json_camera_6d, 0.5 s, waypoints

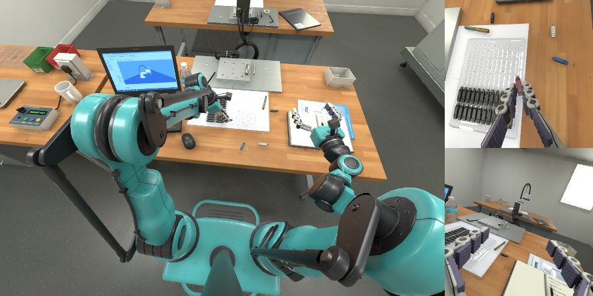R 330 -154 639, -13 -84 53, 99 -15 1, 116. L 18 -147 825, 44 32 84, 18 89 -43, 11. Camera 1499, 0 -47 -88
{"right": {"position": [0.330, -0.154, 0.639], "rotation": [-0.070, -0.527, -0.847, 0.989, -0.147, 0.010], "gripper": 0.116}, "left": {"position": [0.018, -0.147, 0.825], "rotation": [0.882, -0.336, -0.332, 0.175, 0.885, -0.431], "gripper": 0.011}}

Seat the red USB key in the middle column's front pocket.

{"right": {"position": [0.330, -0.154, 0.639], "rotation": [-0.070, -0.527, -0.847, 0.989, -0.148, 0.010], "gripper": 0.116}, "left": {"position": [0.017, -0.168, 0.845], "rotation": [0.904, -0.123, -0.409, -0.092, 0.879, -0.468], "gripper": 0.007}}
